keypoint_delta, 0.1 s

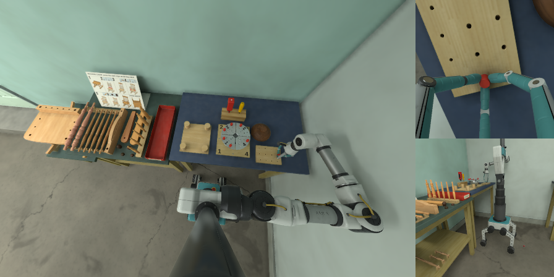R 508 978 251, 0 100 0, 78 0 63, 12, tips 0 -13 198, 10 7 199, -10 6 199. Base. Camera 1852, -1 93 36, 100 1 0

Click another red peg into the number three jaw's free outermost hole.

R499494500504501502497501497t500517495i479487490m523487490 B500500500
